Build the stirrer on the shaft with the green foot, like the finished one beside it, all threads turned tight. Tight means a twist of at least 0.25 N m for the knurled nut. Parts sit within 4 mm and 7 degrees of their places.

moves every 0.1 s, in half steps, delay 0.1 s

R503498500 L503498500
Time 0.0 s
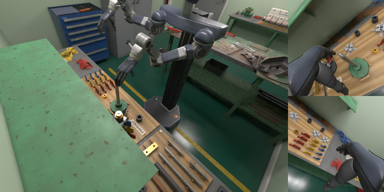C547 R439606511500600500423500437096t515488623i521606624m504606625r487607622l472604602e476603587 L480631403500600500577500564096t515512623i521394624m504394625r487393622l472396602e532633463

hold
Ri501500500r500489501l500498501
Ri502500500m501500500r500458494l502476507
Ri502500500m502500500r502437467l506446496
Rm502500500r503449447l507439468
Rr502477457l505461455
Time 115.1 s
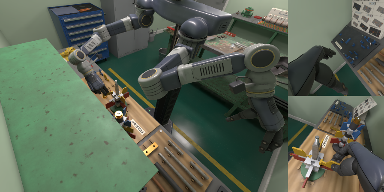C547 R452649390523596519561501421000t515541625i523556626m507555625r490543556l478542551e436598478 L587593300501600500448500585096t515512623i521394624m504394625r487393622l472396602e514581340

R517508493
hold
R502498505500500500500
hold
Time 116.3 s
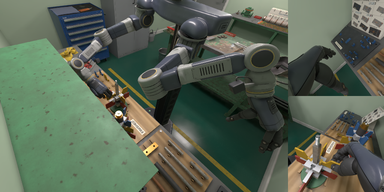C547 R455652388530593520570493429000t515541625i523556626m507555625r490543556l478542551e439601468 L587593300500600500448500585096t515512623i521394624m504394625r487393622l472396602e514581340

R500516504
R500516504
R500514504
R501510503
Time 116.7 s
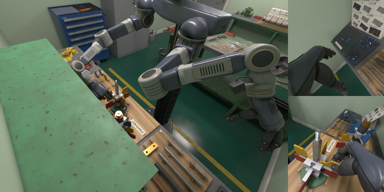C547 R455656388530593520570493429000t515541625i523556626m507555625r490543556l478542551e440602467 L587593300500600500448500585096t515512623i521394624m504394625r487393622l472396602e514581340

R501506503
hold
hold
Rt501511497i499494498m499494498
R501496503t500504499i500498499m500498499
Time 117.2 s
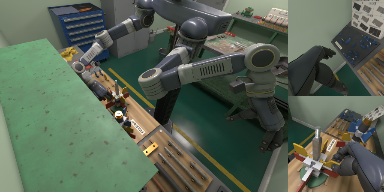C547 R455657388530593520570493429000t515541625i523556626m507555625r490543556l478542551e441603467 L587593300500600500448500585096t515512623i521394624m504394625r487393622l472396602e514581340

R499492502t500499500i500501500m500501500
R496484500t500498500i500502500m500502500
R490468502500502500500t500497500i500503500m500503500
R488458510499506502500t500496500i500504500m500504500e486478515
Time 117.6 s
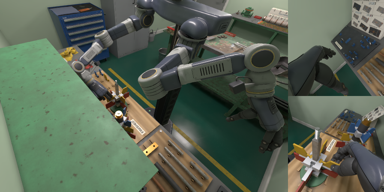C547 R454656388529593520570493429004t515538625i524557626m507557625r490543556l478542551e441602467 L587593300500600500448500585096t515512623i521394624m504394625r487393622l472396602e514581340

R484464537498518504500t500490500i500509500m500510500r500498504l500498504e477490565
R482476569497530505500t500491499i500507500m500507500r500499504l500499503e478508609
R482490591497538505500r500498507l501498506e489520637
R480498599498544508500e506522643
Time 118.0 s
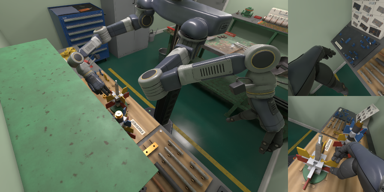C547 R451649395529594516561494421020t515530625i524565626m507565625r490541559l478540554e436601480 L587593300500600501448500585096t515512623i521394624m504394625r487393622l472396602e514581340

R476512604500548509500m499500500r500500503l500500503e524522643
R473522605501550507500r500500502l500500502e540522637
R469534605503552508500r500500502l500500502e555522629
R462542604503552508500e565522617
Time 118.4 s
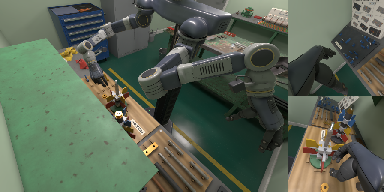C547 R445651416527596505530497405024t515528624i524566626m506566626r490541564l478540558e440606512 L587593300500600500448500585096t515512623i521394624m504394625r487393622l472396602e514581340

R461548603505552507500r500500502e574520603
R462552604505554507500e582518591
R466548606505556509500e590512584
R471544608505556509500
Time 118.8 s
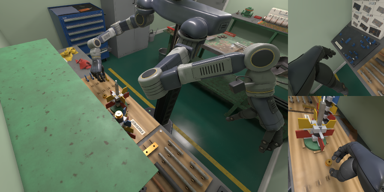C547 R436662438522598498490500401024t515528624i524566626m506566626r490541566l478539559e456610536 L587593300500600500448500585096t515512623i521394624m504394625r487393622l472396602e514581340

R476540608505556507500
R480538608505558507500
R484534606504556506500e602502541
R490528598502552505500e579478539
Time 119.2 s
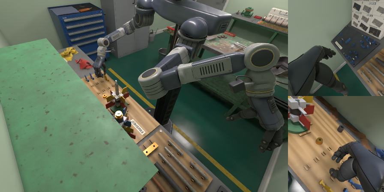C547 R430671461514599493449501414024t515528624i524566626m506566626r490541566l478539559e479613551 L587593300500600500448500585096t515512623i521394624m504394625r487393622l472396602e514581340

R493520573501538503500e542466532
R497512543500520500500e514470520
R499506520500508500500e502482510
hold
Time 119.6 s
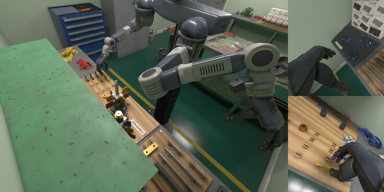C547 R427676476509599489426500432024t515528624i524566626m506566626r490541566l478539559e491608557 L587593300500600500448500585096t515512623i521394624m504394625r487393622l472396602e514581340

hold
hold
R503512499t500503501i500494500m500495500e487496498
R504528497t500504501e476490499
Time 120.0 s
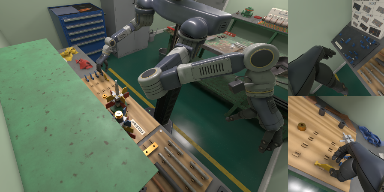C547 R427676477509599489426500433024t515528624i524566626m506566626r490541566l478539559e491607558 L587593300501600500448500585096t515512623i521394624m504394625r487393622l472396602e514581340

R504536495t500505500i500493500m500495500e471488499
R504536497t500507500i500493500m500494500e475492497
R504528497t500506500i500493500m500495500e485500495
R503518499t500506500i500493500m500494500e494506495
